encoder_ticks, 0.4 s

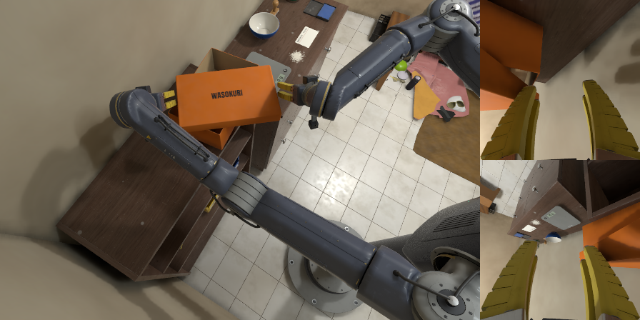R joints 97 5 -102 100 98 -124 163, 651 23 1091, 66 -29 -69, 42 91 3, 78. L joints 66 17 12 52 62 -111 -5, 865 422 1091, 57 -32 -76, 46 89 -3, 78. Camera 300 492 1812, 31 -22 -93, -57 -82 1
3156,2109,892,3185,3164,634,3901,78,2802,2245,2184,2636,2755,786,1989,78

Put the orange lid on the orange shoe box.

3145,2091,902,3154,3159,630,3888,77,2782,2233,2188,2682,2765,757,2017,77
